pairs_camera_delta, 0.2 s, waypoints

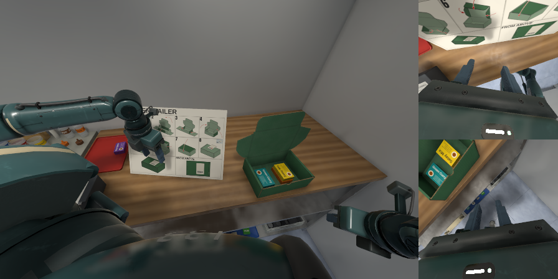R 348 217 377, 16 39 91, 93 26 -28, 32. L -198 59 509, 3 70 72, 90 30 -33, 60. Base. Head 28 42. Camera 556, 0 -74 -67

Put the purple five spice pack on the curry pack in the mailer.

L: position x=-52 y=-1 z=+6 rotation rx=+0.3 ry=-5.1 rz=-4.7 grip=-2 | base forward=+0 left=+0 turn_left=+0.0 | head pan=-0.1 tilt=+0.0
